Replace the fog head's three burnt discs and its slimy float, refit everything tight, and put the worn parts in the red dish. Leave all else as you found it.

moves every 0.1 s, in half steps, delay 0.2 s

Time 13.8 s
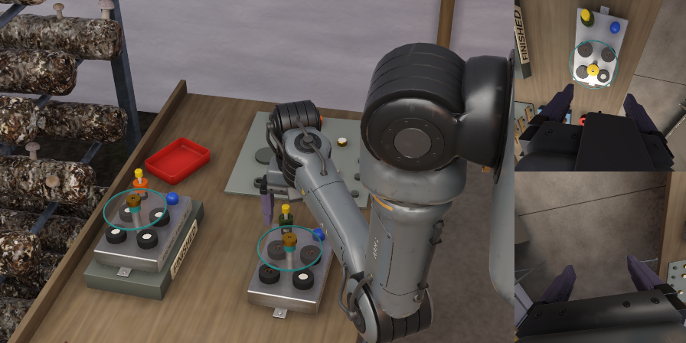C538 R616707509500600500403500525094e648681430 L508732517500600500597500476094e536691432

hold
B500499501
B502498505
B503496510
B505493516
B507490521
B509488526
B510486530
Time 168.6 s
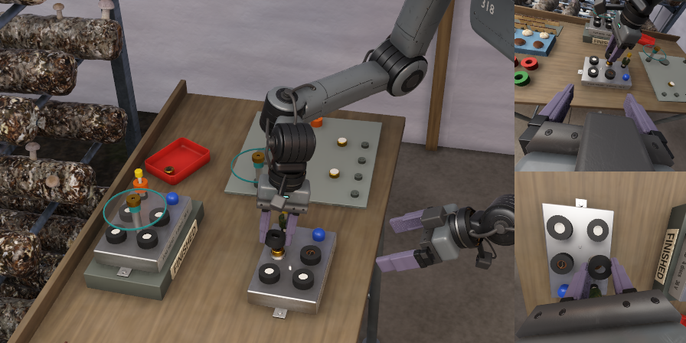C538 R498757534482598489402482502038e562700599 L547737508419550530534500594094e620683416

Re454480531
Re444474535
Re442472533
Re442468531
R500498500e442464529
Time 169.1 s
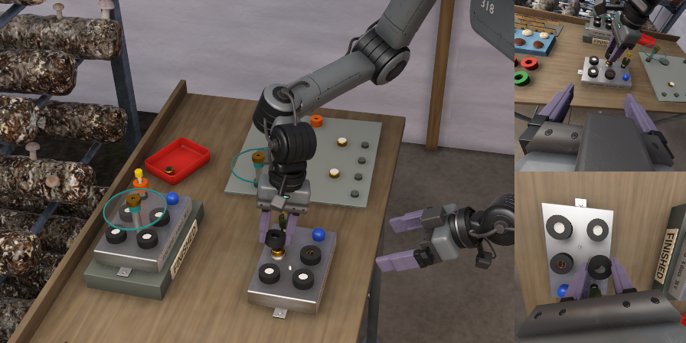C538 R498757534482598489402482502038e551695606 L547737508419550530534500594094e620683416

Re443460527
Re443458523
Re445456519
Re447454515
Re449454511
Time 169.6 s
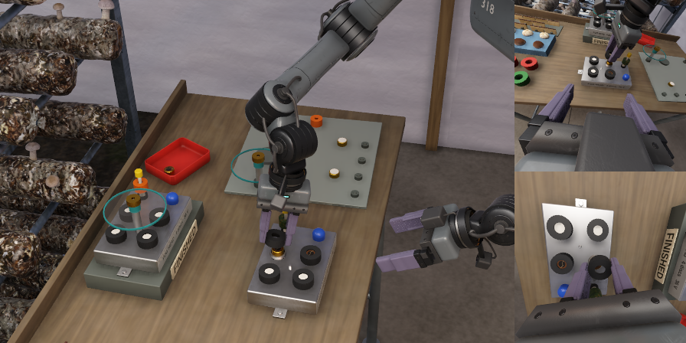C538 R498757534482598489402482502038e535684613 L547737508419550530534500594094e620683416

R500500500e452454507
Re454452503
Re454450499
Re464460496
hold
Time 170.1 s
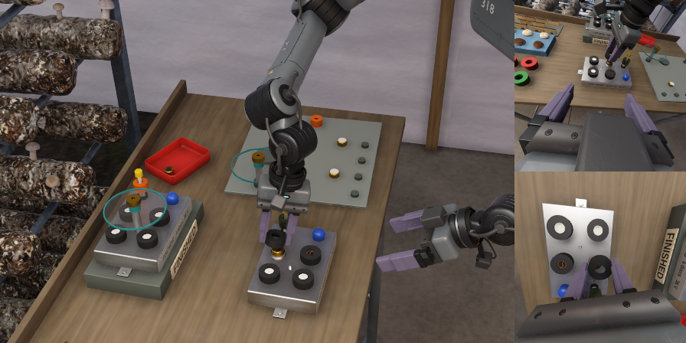C538 R498757534482598489402482502038e522671614 L547737508419550530534500594094e620683416

hold
hold
hold
R500496500
R502480504500504498500
R503460510502510494500
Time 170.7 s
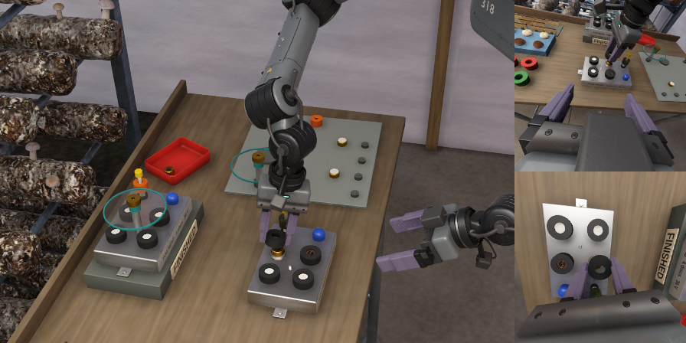C538 R498757534482598489402482502038e520669614 L547737508419550530534500594094e620683416

R508446530502514492500
R515442551502514492500e490462539
R524462577504514492500e497454560
R529484588504514492500e514462571
R533506592502514492500e530472576
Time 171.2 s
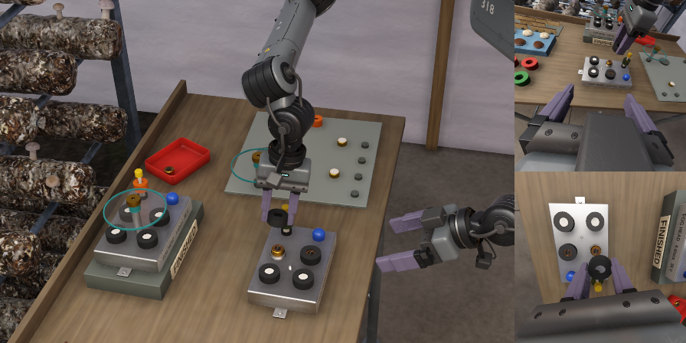C538 R500745542486599491402487512038e518661622 L547737508419550530534500594094e620683416

R531518592502514494500
R529526592504512494500
R529532590504512494500
R529538586502514494500
R529542584502514494500
